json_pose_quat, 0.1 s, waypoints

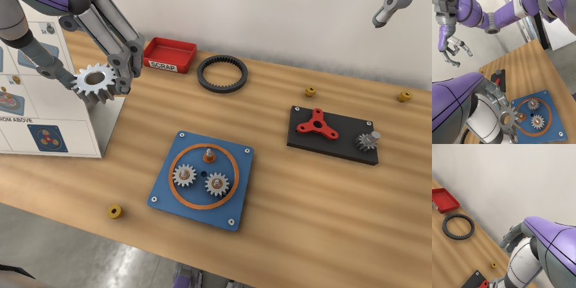R 474 -91 304, 0 0 -100, 96 26 0, 55, tips 15 11 124, 24 82 126, 6 82 125, -10 40 66. L 289 185 273, 0 0 -100, -31 95 0, 42, tips 15 -18 124, 24 -75 125, 6 -75 125, -10 -43 56. Base. Head 15 60. Camera 162 18 421, 49 13 -86, 26 -96 0
{"right": {"position": [0.474, -0.091, 0.304], "rotation": [0.001, -0.607, -0.795, 0.000], "gripper": 0.055, "thumb": [0.015, 0.011, 0.124], "index": [0.024, 0.082, 0.126], "middle": [0.006, 0.082, 0.125], "ring": [-0.010, 0.040, 0.066]}, "left": {"position": [0.289, 0.185, 0.273], "rotation": [0.001, -0.156, 0.988, 0.002], "gripper": 0.042, "thumb": [0.015, -0.018, 0.124], "index": [0.024, -0.075, 0.125], "middle": [0.006, -0.075, 0.125], "ring": [-0.010, -0.043, 0.056]}, "base": [0.000, 0.000, 0.000], "head": [0.267, 1.043]}

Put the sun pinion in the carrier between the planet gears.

{"right": {"position": [0.475, -0.094, 0.298], "rotation": [0.001, -0.607, -0.794, 0.005], "gripper": 0.045, "thumb": [0.015, 0.018, 0.124], "index": [0.024, 0.075, 0.126], "middle": [0.006, 0.075, 0.125], "ring": [-0.010, 0.041, 0.064]}, "left": {"position": [0.292, 0.184, 0.270], "rotation": [0.001, -0.162, 0.987, 0.001], "gripper": 0.027, "thumb": [0.016, -0.029, 0.123], "index": [0.023, -0.068, 0.124], "middle": [0.006, -0.069, 0.124], "ring": [-0.010, -0.042, 0.056]}, "base": [0.000, -0.001, 0.000], "head": [0.269, 1.040]}
